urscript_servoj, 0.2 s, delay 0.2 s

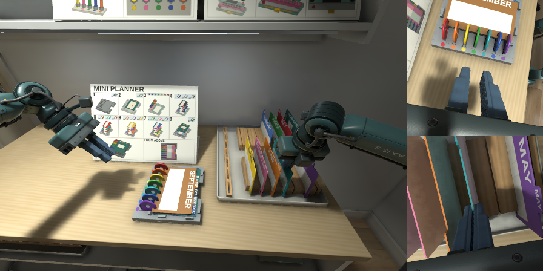R joints 73 65 -71 116 -113 86 59, 471 -304 114, 33 -7 -94, -17 -99 1, 1. L joints 98 52 -101 79 -49 76 -77, 516 221 162, -8 -58 -81, -99 14 -1, 15. Torso joints 345. Base. Head -6 35. Camera 117 -10 490, 81 -9 -57, -11 -99 0
servoj([1.2661, 1.1391, -1.2456, 2.0265, -1.9665, 1.5010, 1.0259]) # right
rq_move(254) # right
servoj([1.7164, 0.9038, -1.7668, 1.3848, -0.8576, 1.3230, -1.3473]) # left
rq_move(221) # left
set_torso([0.345])
set_base([0.000, 0.000, 0.0000])
set_head([-0.1053, 0.6121])

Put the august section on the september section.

servoj([1.4026, 1.0902, -1.1656, 2.0271, -1.8571, 1.6975, 1.0258]) # right
rq_move(255) # right
set_base([0.000, 0.000, 0.0006])
set_head([-0.1031, 0.6121])
